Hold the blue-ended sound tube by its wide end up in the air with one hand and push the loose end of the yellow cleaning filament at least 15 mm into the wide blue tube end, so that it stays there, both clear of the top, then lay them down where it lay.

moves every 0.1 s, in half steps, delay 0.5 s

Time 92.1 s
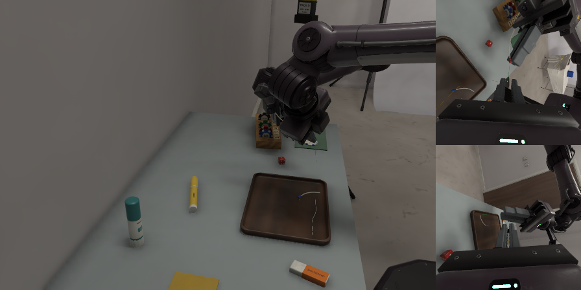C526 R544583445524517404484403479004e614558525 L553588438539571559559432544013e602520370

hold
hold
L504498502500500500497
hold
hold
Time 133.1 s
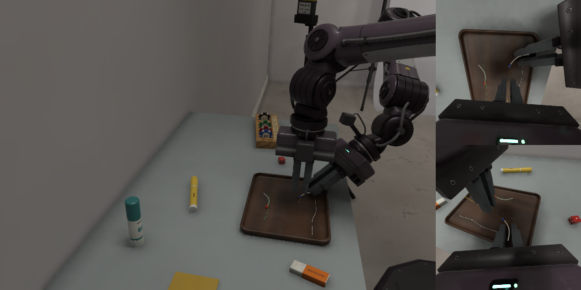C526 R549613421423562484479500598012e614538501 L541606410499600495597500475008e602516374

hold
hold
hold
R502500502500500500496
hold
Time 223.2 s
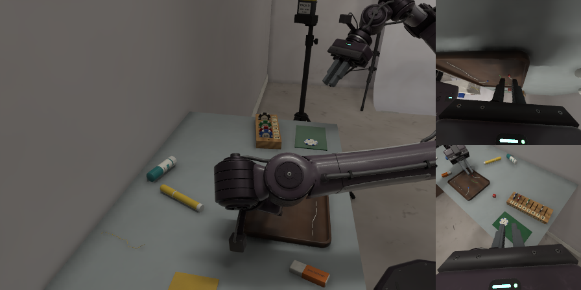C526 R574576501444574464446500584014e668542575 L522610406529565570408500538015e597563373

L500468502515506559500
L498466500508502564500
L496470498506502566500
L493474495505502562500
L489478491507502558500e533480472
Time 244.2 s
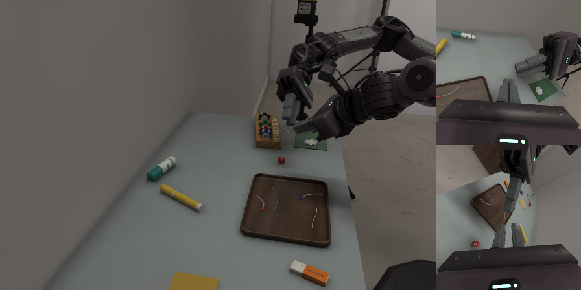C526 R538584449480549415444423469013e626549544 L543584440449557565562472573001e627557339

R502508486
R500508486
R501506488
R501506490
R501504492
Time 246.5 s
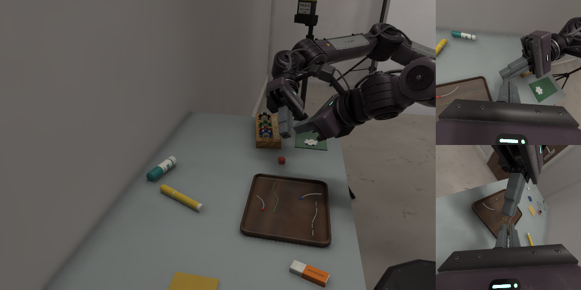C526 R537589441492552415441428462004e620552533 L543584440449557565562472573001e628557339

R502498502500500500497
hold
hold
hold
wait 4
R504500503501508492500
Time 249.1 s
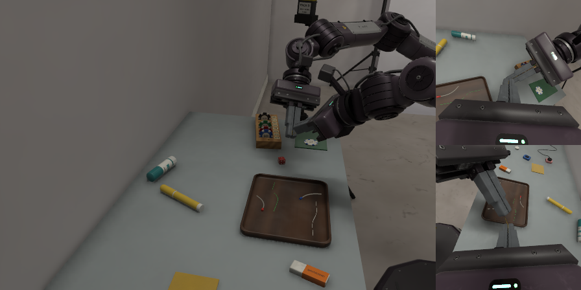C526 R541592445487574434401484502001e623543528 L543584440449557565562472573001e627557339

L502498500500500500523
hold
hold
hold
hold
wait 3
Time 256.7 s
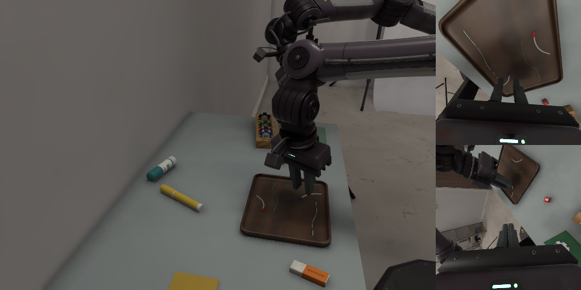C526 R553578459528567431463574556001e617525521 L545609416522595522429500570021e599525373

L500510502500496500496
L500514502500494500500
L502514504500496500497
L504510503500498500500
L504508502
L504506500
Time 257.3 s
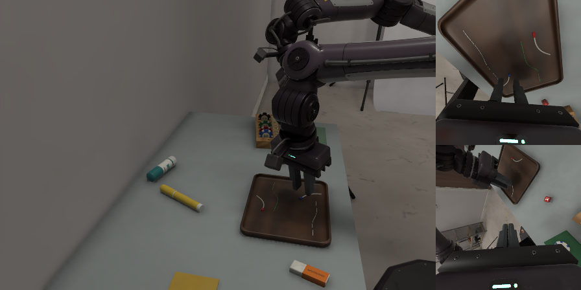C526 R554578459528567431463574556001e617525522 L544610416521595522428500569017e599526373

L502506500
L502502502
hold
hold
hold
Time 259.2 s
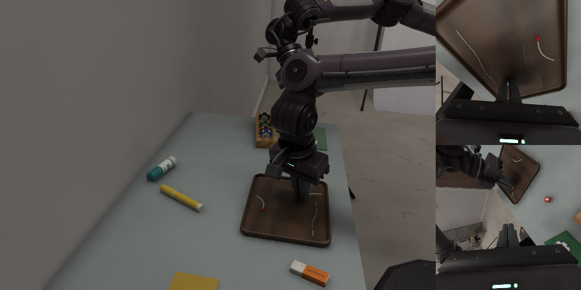C526 R554578459528567431463574556001e617525522 L544614417521595522426500568004e598528372

L502472502498492498500
L502466504497484492500
L501464508494470487500e493478539
L499464512490456481500e494470549
L500464514487452479500e490478554
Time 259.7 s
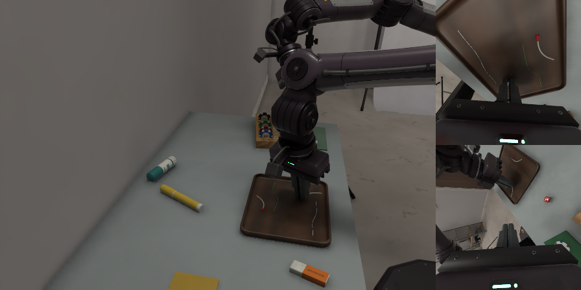C526 R554578459528567431463574556001e617525522 L544612416521595523426500567004e598527372

L500466518489452479500e491482556
L499470522491450479500e492486551
L499472524495450476500e493492545
L499474526499450476500e492502533
L499478528499450478500e492508521
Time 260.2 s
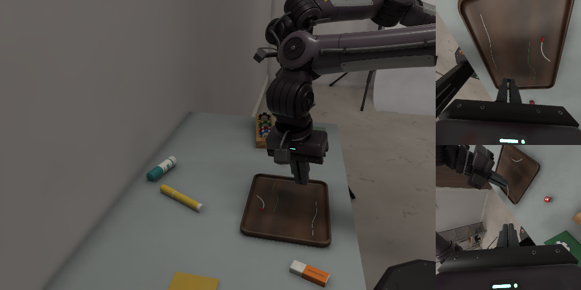C526 R554578459528567431463574556001e617525522 L543603418526594524410515540004e598521380

L500482530501450478500e495510509
L500482532503450475500e494516499
L500484532507450477500e495524478
L500486532510450481500e498534454
L499484528512450480500e503538441
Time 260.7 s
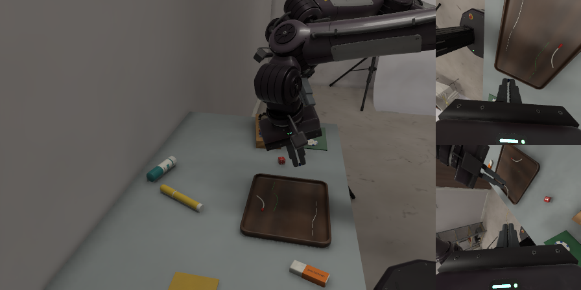C526 R554578459528567431463574556001e616525522 L542596425533588534407537494004e597518388

R506500497498502500500 L499484528514450480500e510542432
R511506491498508500500 L502486532516450480500e515554426
R516510482498514498500 L502484532516450482500
R519514476496518498500 L500482530518450486500
R520516469496522500500 L499484528521450489500
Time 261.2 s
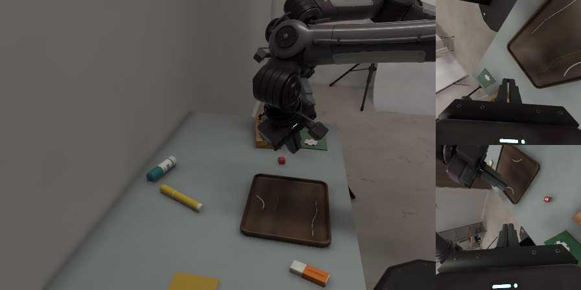C526 R554578459528567431463574556001e617525522 L541592434529578555430557457004e597525377

R519516470496524500500 L499484526519452490500
R517514470496524500500 L501484524517458492500
R512516468496524498500 L502488520515468494500
R508516469496522498500 L502492514511478495500
R499516476496514500500 L501496508506488497500
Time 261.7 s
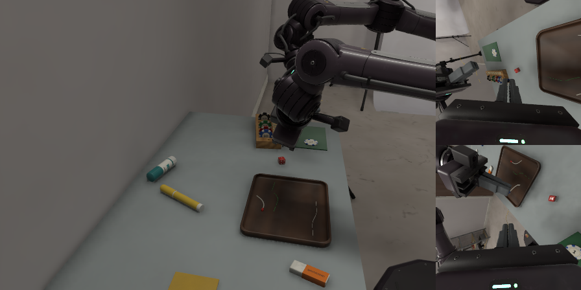C526 R557581453518565426472576559001e617535535 L540588442508564576465574442004e605541355

R490514485498506500500 L502498504
R489508491
R496506497
R500502500
hold
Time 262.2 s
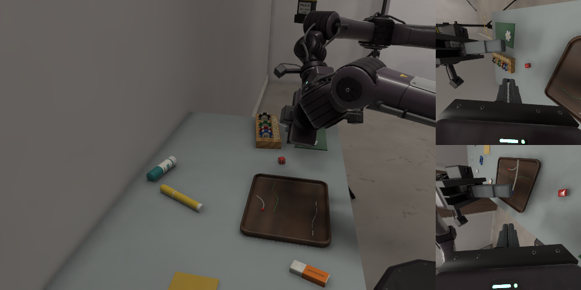C526 R559586445503562422484578561001e619548543 L539585446490555583485582444004e613549347

hold
hold
hold
hold
R502498502
hold
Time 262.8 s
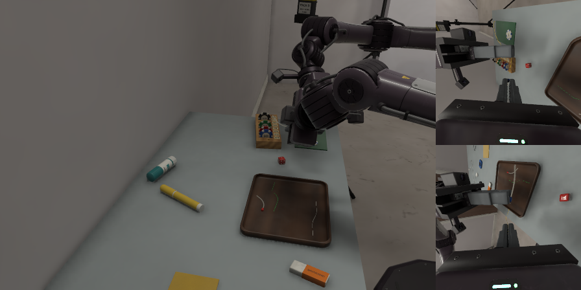C526 R556587443503562422485578561001e618549541 L539585446490555583485582444004e613549347

hold
hold
R498500502501496506500
R493502505503494512500
R493502505504492514500
R493502505503492512500
R497502504503494508500
R498500504501498506500
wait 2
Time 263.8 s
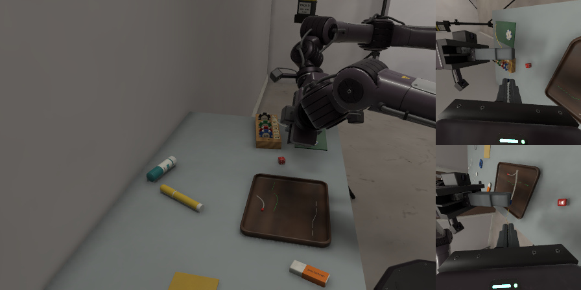C526 R555588444502564423477575562001e618547540 L539585446490555583485582444004e613549347

hold
R504498500
hold
hold
hold
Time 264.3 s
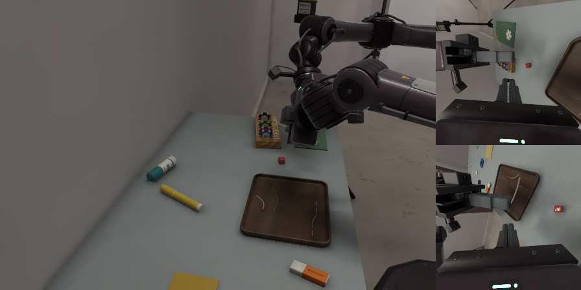C526 R553589445501564424472574562001e618546539 L539585446490555583485582444004e613549347

R502498504
R500498504
R498498504
hold
hold
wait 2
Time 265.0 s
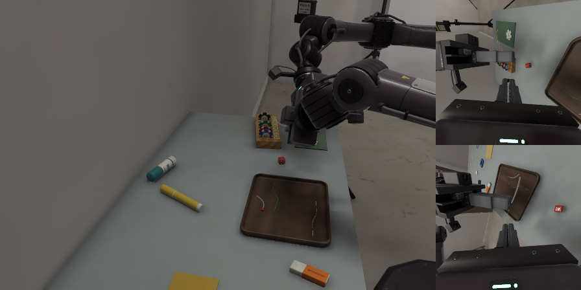C526 R553589445501564424472574562001e618546539 L539585446490555583485582444004e613549347

R500498502
R498498504
R497498504
R494498503
R496498502
R496498502
hold
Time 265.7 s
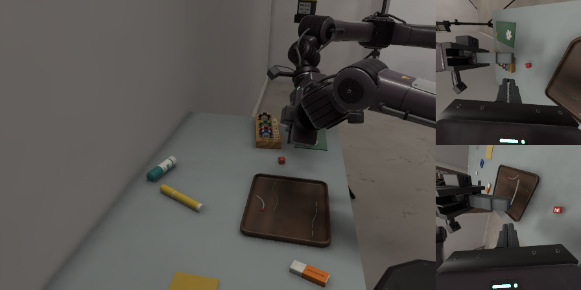C526 R552588445501564424472574562001e618546539 L539585446490555583485582444004e613549347

hold
hold
R500498502
R498498504
R497498504
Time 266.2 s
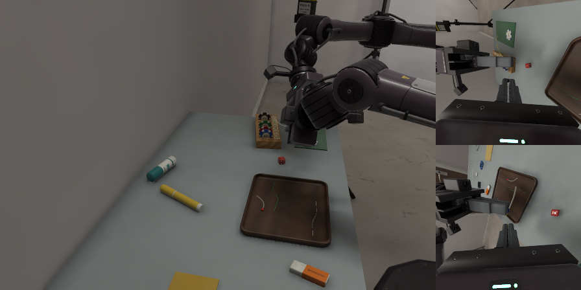C526 R551588445501565424472574562001e617545537 L539585446490555583485582444004e613549347

R496498502
R498498502
R498498504
R498498504
hold
hold
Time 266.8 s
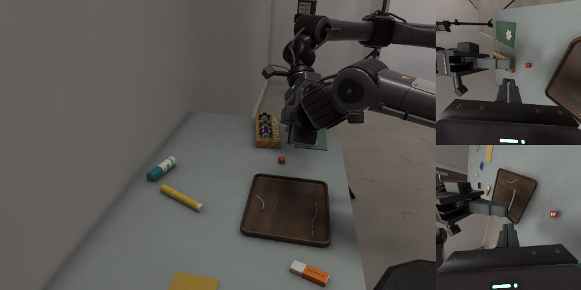C526 R549588446501564424472574562001e617544536 L539585446490555583485582444004e613549347

hold
R502498500
R500498500
R498498502
R498496502
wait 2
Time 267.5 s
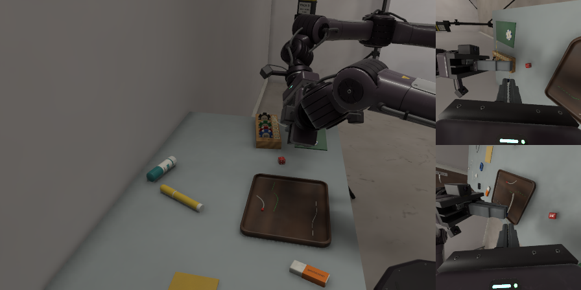C526 R548588446501564424472574562001e616544535 L539585446490555583485582444004e613549347

R502498502
hold
hold
hold
R502498502
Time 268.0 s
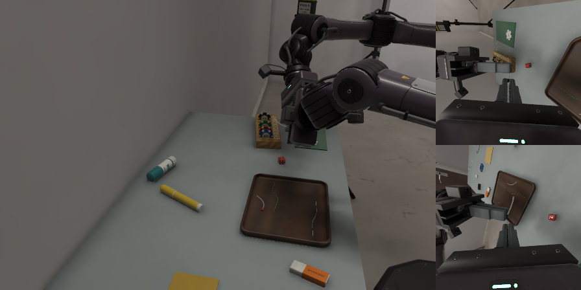C526 R547588446501565424472574562001e616544534 L539585446490555583485582444004e613549347

hold
R502496502
R500496502
hold
hold
R504500502
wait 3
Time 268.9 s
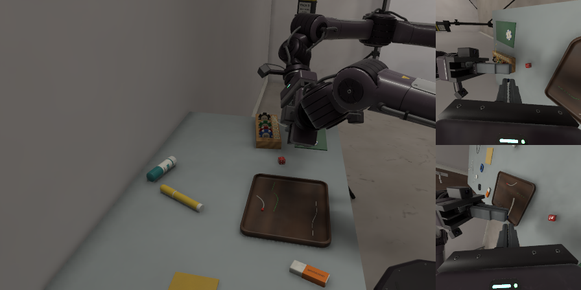C526 R547588446501564424472574562001e616543534 L539585446490555583485582444004e613549347

R504498502500500500511
hold
hold
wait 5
R502496500496500500500 L502494498496500500500
R502492496490498501500 L502492496490500499500
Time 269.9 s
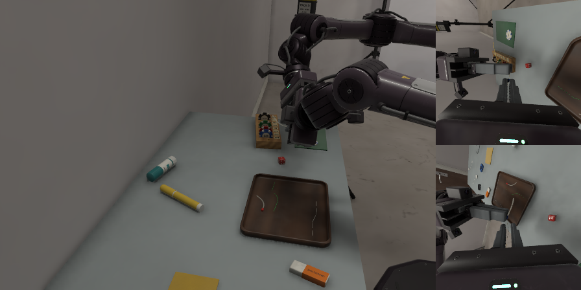C526 R547588446501565424472574562012e616543534 L539585446490555583485582444004e613549347

R501488494482498500500 L499488494482500500500
R499486492478500501500 L499486492478498501500
R501486490478500501500 L499484492476498501500
R500484486478500501500 L501484490476500501500
R500484486476500501500 L499484488476500501500
R501486488476500501500 L499486490476500501500
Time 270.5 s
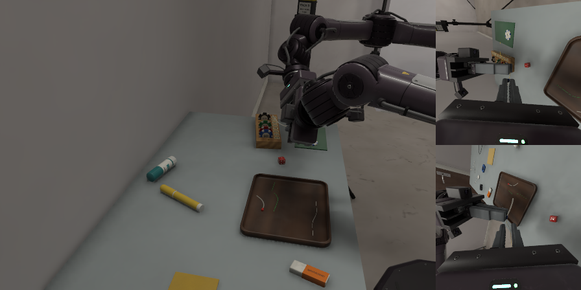C526 R547587445501560420472577558012e616545535 L539584445490559580486579440004e611547348

R501486490476500501500 L499486492476502499500
R499484490476502501500 L499484492478502499500
R499484488476502499500 L499484492478500501500e486456534
R501484488478500499500 L501484490476500501500e490448535
R503482488478502501500 L501484490476502501500e491448539
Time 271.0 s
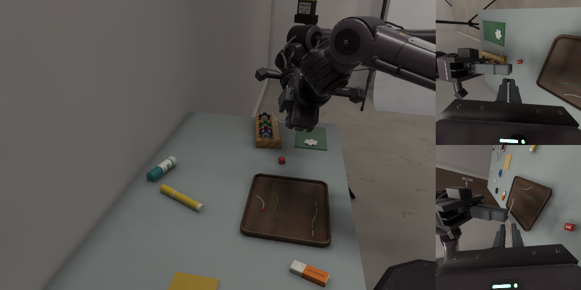C526 R546583442501542409472587540012e617554537 L538581442489575565485564424004e607539354

R501482488476502501500 L499486490476502501500e491446545
R499486488476502501500 L499484490476502501500e494450547
R499486488476502501500 L499484490476502501500e496452549
R501482488476504501500 L501486492478502501500e496452553
R501482488478504501500 L499484492478502501500e498454555
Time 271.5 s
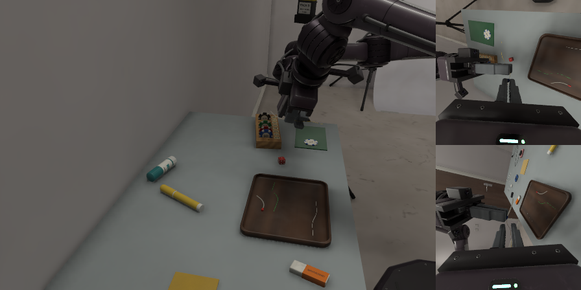C526 R545579438500521402472594520012e619563537 L537577439490588547485545412004e604526363

R501484490480502500500 L501486492478502501500e501460556
R501486492482502500500 L501488492480502500500e502464554
R501490494484502500500 L499490494486502500500e501474544
R502490496488502499500 L502492496490502501500e500482534
L504496498e498492520
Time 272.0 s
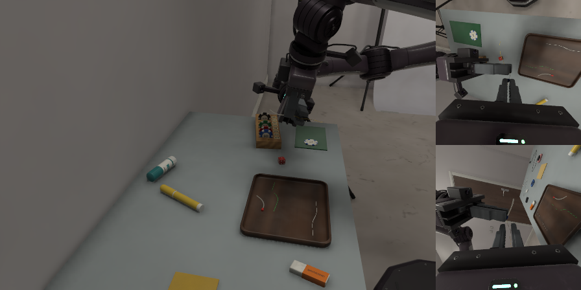C526 R544575434498499400472596499012e620572534 L536573436491596527483525405004e604513375

R504498500 L504498502498500500500
R504498500
L502500500
hold
hold
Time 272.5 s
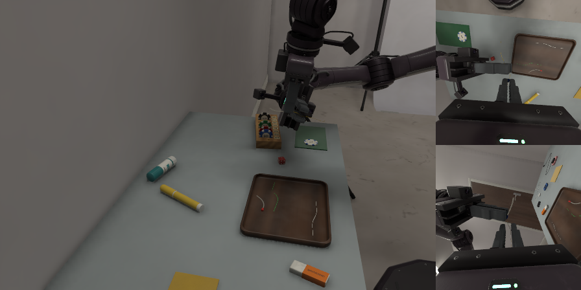C526 R543572432496484401472595486012e621577531 L536570434490599513481511403004e605506383

hold
hold
L504500502
hold
hold
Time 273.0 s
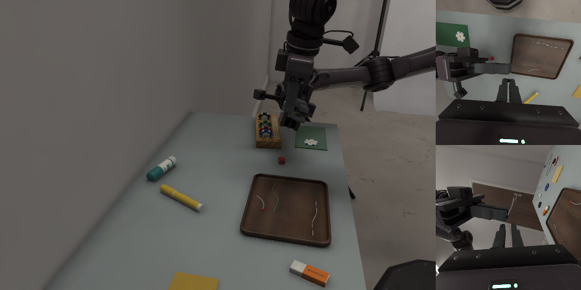C526 R543572432496484401472595486012e621577531 L536571434491599513481511402004e605506383

hold
R504498502500500500497
hold
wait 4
R502498502500500502497
hold
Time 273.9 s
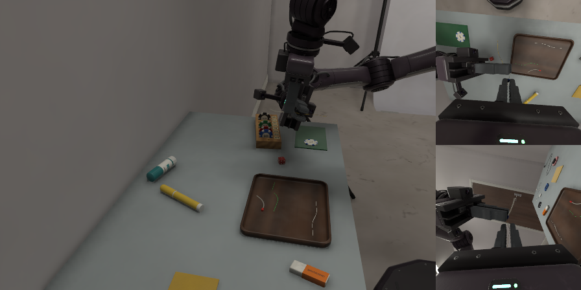C526 R543572432496485401472595486008e621577532 L536571434491599513481511402004e605506383

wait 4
R506498499
R508500499
R508502499
R510500497
R512498497
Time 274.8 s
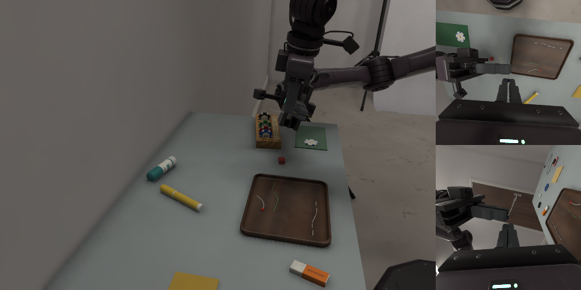C526 R543572432496485401471595486001e621577531 L536571434491599513481511402004e605506383

R512498499
R512498499 L504498502
R514498498
R514496498
R514496498
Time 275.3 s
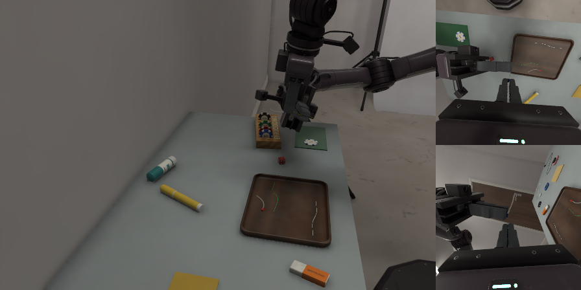C526 R545573431496485401471595486001e622578532 L536571434491599513481511402004e605506383

R514496498
R512496499
R512496501
R510496501
R506498499
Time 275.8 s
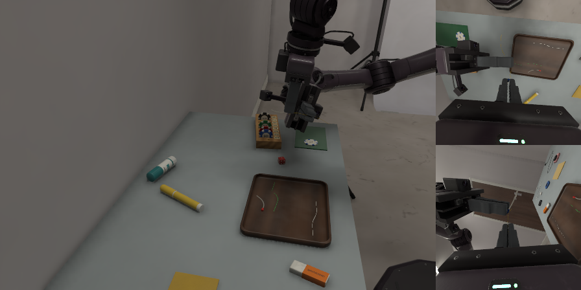C526 R547573430496485401471595486001e623580533 L536571434491599513481511402004e605506383

hold
hold
R504498502
hold
hold
